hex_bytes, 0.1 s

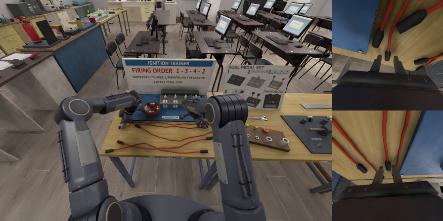R 241 638 505, 52 86 3, -7 0 100, 24. L -282 642 508, -48 86 -16, 32 0 -95, 34. Base. Head 5 45. Camera 1470, 0 71 71, 100 0 0

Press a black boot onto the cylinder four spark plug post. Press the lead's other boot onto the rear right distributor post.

814800829800800800C7A8157FD824800800800AFB800800800800800
